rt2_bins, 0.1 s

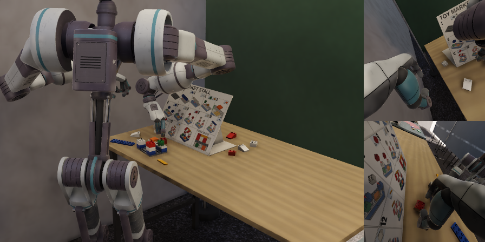R 520 -101 43, 7 -11 -99, -92 -40 -2, 24, tips 24 27 133, 25 89 135, 9 54 92. L 703 164 172, -10 -7 -99, -77 63 3, 24, tips 24 -27 133, 25 -89 135, 9 -55 92. Base. Camera -1552 -538 826, 94 15 -32, 16 -99 0

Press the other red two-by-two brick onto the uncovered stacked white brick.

0 128 126 121 128 128 128 205 128 128 128 128 128 128 128 128 128 128 128 128 128 128 128 204 128 128 128 128 128 128 128 128 128 128 128 128
